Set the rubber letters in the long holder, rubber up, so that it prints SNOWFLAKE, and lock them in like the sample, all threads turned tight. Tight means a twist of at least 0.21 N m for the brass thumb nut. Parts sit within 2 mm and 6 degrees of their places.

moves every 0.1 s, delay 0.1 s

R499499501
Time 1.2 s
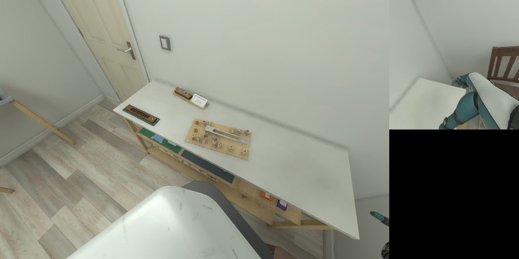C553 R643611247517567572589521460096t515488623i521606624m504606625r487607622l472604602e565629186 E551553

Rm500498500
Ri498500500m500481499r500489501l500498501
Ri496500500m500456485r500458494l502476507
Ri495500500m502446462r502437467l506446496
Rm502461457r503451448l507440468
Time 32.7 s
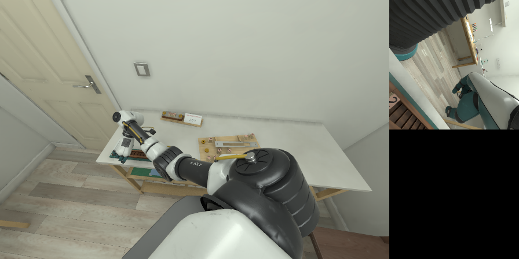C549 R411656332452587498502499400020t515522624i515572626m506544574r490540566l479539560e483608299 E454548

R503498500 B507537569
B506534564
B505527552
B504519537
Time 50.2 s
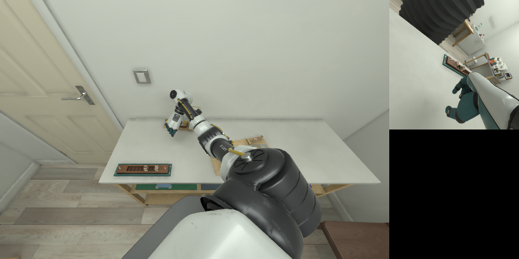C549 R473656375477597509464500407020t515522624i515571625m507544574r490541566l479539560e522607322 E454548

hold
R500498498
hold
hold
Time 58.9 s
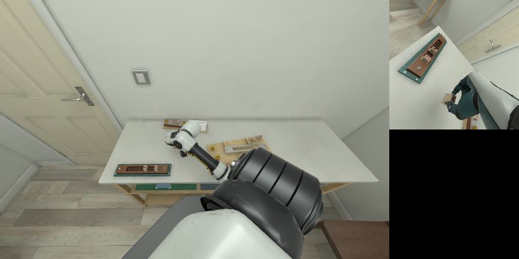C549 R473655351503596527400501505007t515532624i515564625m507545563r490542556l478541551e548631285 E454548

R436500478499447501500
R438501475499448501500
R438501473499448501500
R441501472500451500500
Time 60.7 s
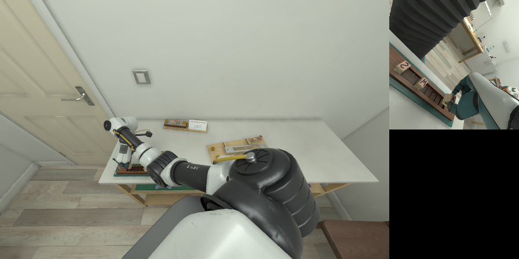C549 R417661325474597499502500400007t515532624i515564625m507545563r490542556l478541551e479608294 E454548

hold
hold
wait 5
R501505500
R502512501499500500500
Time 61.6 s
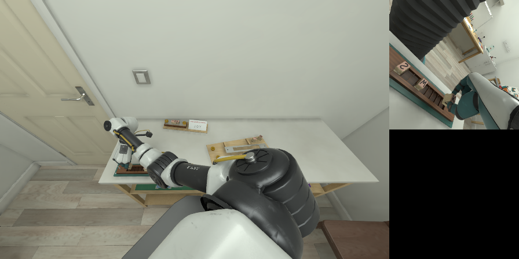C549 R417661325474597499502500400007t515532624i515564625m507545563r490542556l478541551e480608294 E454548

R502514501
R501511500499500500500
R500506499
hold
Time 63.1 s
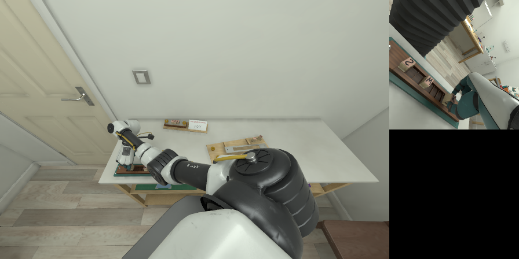C549 R418666325475597498502498400007t515532624i515564625m507545563r490542556l478541551e479607296 E454548

R500503499
R500503499
R501504498
R501503499
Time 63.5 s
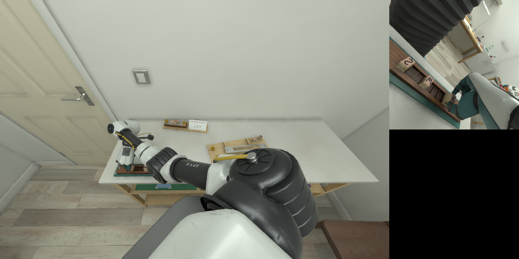C549 R417668325476597497501497400007t515532624i515564625m507545563r490542556l478541551e479606297 E454548

R501504499
R500503499
R500503499
R501498499
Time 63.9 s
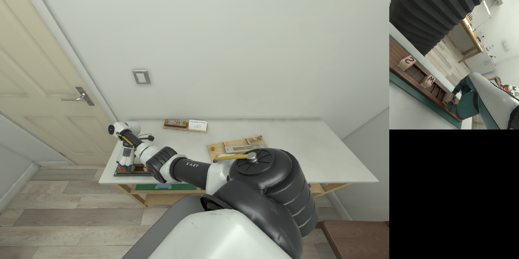C549 R417669325475597497501497400007t514532624i515564625m507545563r490542556l478541551e478605297 E454548

hold
hold
hold
hold
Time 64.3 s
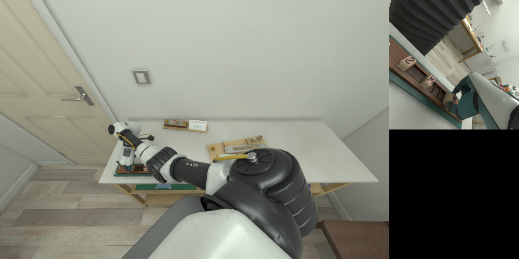C549 R417669325475597497501497400007t515532624i515564625m507545563r490542556l478541551e479605297 E454548

hold
hold
R500500499501500500500
R500501499
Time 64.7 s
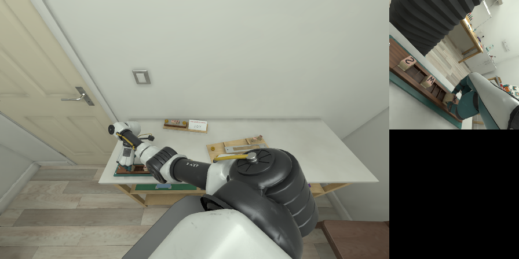C549 R417669325475597497501497400007t515532624i515564625m507545563r490542556l478541551e479605297 E454548

R501502498
R501501499
R501501499
R500498499
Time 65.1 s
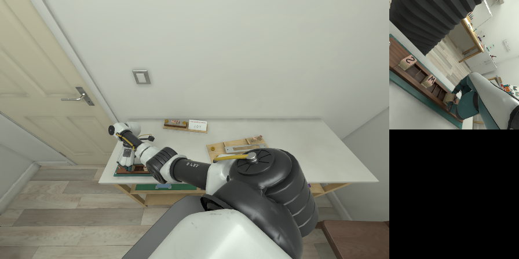C549 R417670326475597498501498400007t514532624i515564625m507545563r490542556l478541551e479605297 E454548

hold
hold
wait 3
Rt501507498i501492498
R501498499t500502500i500498500
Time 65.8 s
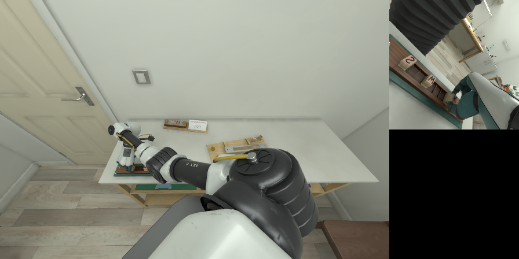C549 R417670325476597498501498400007t514532624i515564625m507545563r490542556l478541551e479605297 E454548

R501497499t500499500i500501500
R500495499t500497500i500503500
R500484498t500493500i500505500m500500501
R500473498500499502500t500492500i500506500m500499505r500498503l501498503
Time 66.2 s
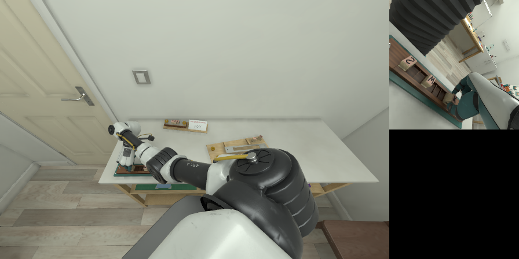C549 R418668326476597498501498400013t514528624i515568625m507545563r490542556l478541551e479606296 E454548

R501468498500500507500t501494500i500503500m500500506r500498506l501498505
R502472499500500512500m499500506r500499505
R503480499500500512500m499500506r500500503
R502486499500500510500m500499504r500500502l500500502
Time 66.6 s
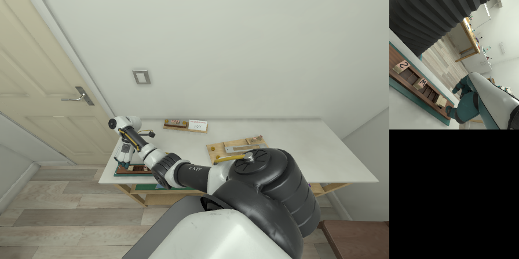C549 R418658325465594498501498400020t515523624i515571625m506544570r490540562l479539556e483611294 E454548

R500493498500500506500m500500503r500500502
R500497498r500500502l500500502
Rm500500501r500500502l500500502
Rr500500502
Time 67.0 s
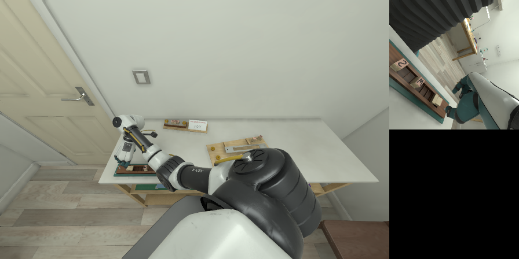C549 R417656325459591498501498400020t515523624i515571625m506544574r490540564l479539558e486614293 E454548

Rl500500501
B498502501
B493508504
B485517509
B476525514
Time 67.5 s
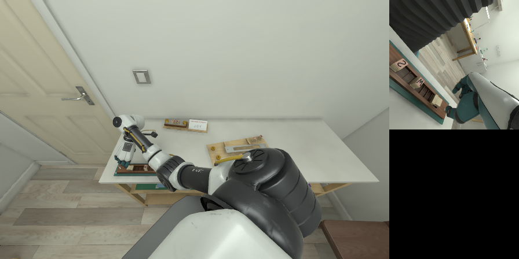C549 R418656324459591497501498400020t515523624i515571625m506543574r490540566l478539559e485614289 E454548

B470532517
B466536519
B463539520
B464538521
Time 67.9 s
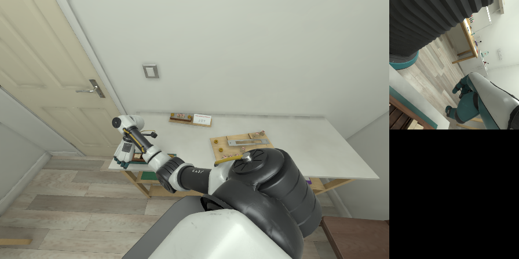C549 R418656324459591498501498400020t515523624i515571625m506543574r490540566l478539559e486614292 E454548

B466536520
B471531517
B477525513
R500499501 B484516509
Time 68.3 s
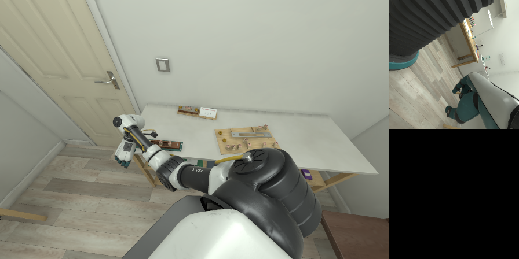C549 R418656326459591498501499400020t515523624i515571625m506543574r490540566l478539559e486614293 E454548

B492508504
hold
hold
hold
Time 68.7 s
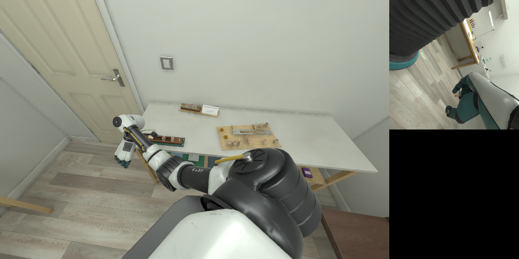C549 R417656326459591498501499400020t515523624i515571625m506543574r490540566l478539559e486614295 E454548

hold
hold
R513498501t500497500i500503500
R529500508501500501500
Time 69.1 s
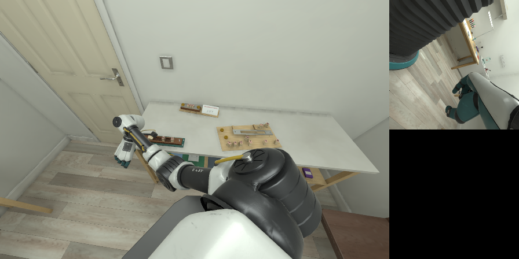C549 R418656325459591498501498400020t515523624i515571625m506543574r490540566l478539559e486614293 E454548

R548501520503502502500
R558500527504503503500
R563499535507504504500
R562498538508504505500
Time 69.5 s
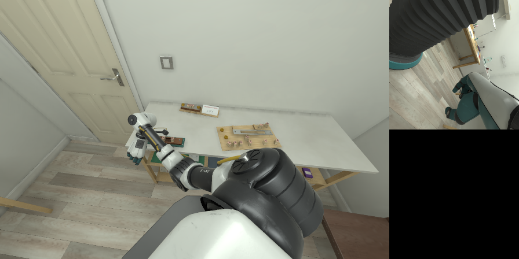C549 R433656333457590502499502400024t515520624i515574625m506543574r490540566l478539559e499621296 E454548

R560497538508504505500
R561497537508504504500
R563497534507504501500
R565497530505503499500
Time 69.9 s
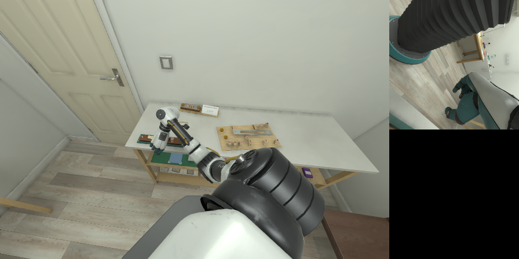C549 R459656350451586515492513401024t515520624i515574625m506543574r490540566l478539559e532623307 E454548

R566496525503502497500
R569497522502501496500
R570497518500501494500
R570498515499500493500
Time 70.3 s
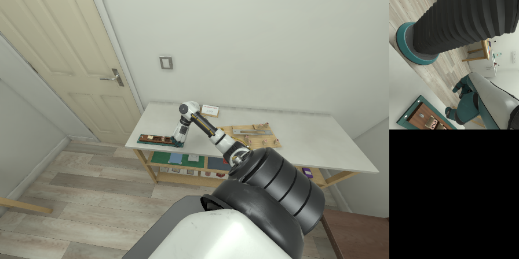C549 R482655359455587520490518402024t515520624i515574625m506543574r490540566l478539559e552615313 E454548

R571498512498500492500
R571499510498499491500
R571499508497499490500
R571500507496499489500
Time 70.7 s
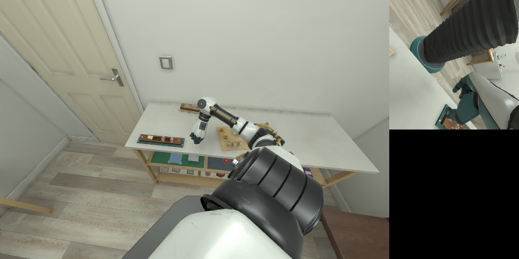C549 R513655365465592518493516402024t515520624i515574625m506543574r490540566l478539559e576595318 E454548

R571500505495499489500
R571501504495499489500
R571502503495499489500
R570504501494499488500
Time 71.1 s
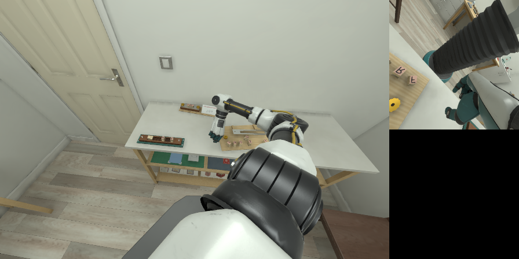C549 R541656368478597512496511401024t515520624i515574625m506543574r490540566l478539559e584581320 E454548

R568505500494499488500
R564507499494500488500
R554508499495500490500
R543510498495500491500
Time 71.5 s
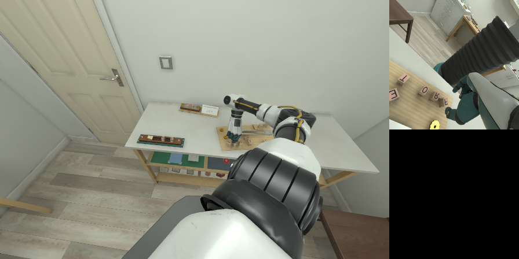C549 R565659369491599505498505400024t515520624i515574625m506543574r490540566l478539559e584580320 E454548

R527510498497500494500
R514510497498500496500
hold
hold
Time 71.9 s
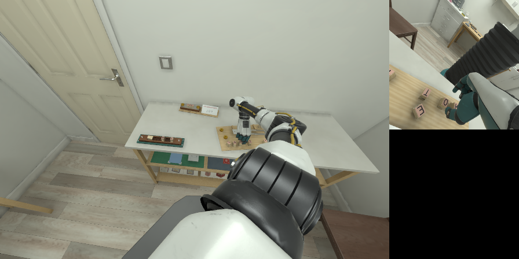C549 R578663368499600500498500400024t515520624i515574625m506543574r490540566l478539559e580588319 E454548

hold
hold
R499499498
hold
